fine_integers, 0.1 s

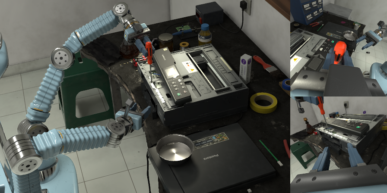R 511 4 164, 57 79 -24, 81 -59 0, 48. L 592 220 276, 30 -87 -39, -94 -33 0, 24. Camera 339 -1365 1298, 11 78 -62, 98 -19 -7
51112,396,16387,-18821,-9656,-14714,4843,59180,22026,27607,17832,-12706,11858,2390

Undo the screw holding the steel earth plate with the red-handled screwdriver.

51083,415,16390,-18821,-9660,-14712,4843,59020,21924,27347,17837,-12696,11860,29
